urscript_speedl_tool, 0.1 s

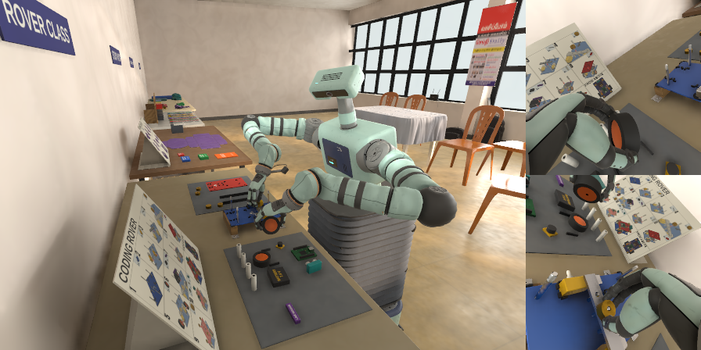R -29 485 972, 0 100 0, -64 0 -77, 14, tips 5 27 103, 21 52 105, 5 55 105. L 19 444 741, -5 94 34, 99 0 14, 50, tips 14 -8 105, 20 -71 105, 6 -70 106. Base. Camera 560, 0 35 94, 100 1 0

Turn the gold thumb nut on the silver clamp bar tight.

speedl(in_tool([0.000, 0.002, -0.006, 0.00, 0.00, 0.00]), a=5) # right
rq_move(255) # right
set_thumb([-0.072, -0.090, 0.030]) # right
set_index([0.010, 0.042, 0.015]) # right
set_middle([0.004, 0.060, 0.025]) # right
speedl(in_tool([0.000, 0.000, 0.000, 0.00, 0.00, 0.00]), a=5) # left
rq_move(145) # left
set_thumb([0.000, 0.000, 0.000]) # left
set_index([0.000, 0.000, 0.000]) # left
set_middle([0.000, 0.000, 0.000]) # left
set_base([0.000, 0.000, 0.00])
